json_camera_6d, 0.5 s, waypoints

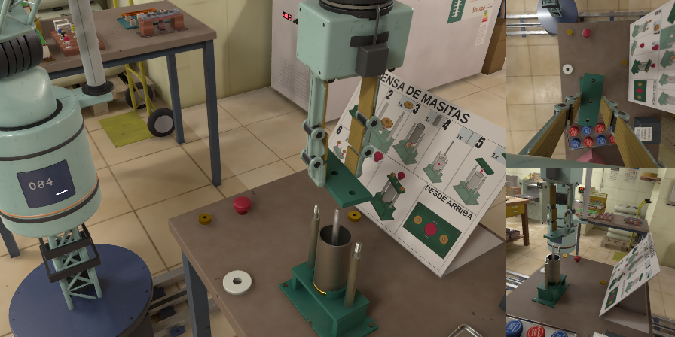R 127 -7 709, 1 81 59, 93 -21 29, 49. Camera 703, -1 -82 -58
{"arm": {"position": [0.127, -0.007, 0.709], "rotation": [-0.357, -0.545, 0.759, 0.934, -0.214, 0.286], "gripper": 0.049}}

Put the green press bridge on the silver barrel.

{"arm": {"position": [0.132, 0.034, 0.698], "rotation": [-0.506, -0.496, 0.706, 0.863, -0.294, 0.412], "gripper": 0.043}}
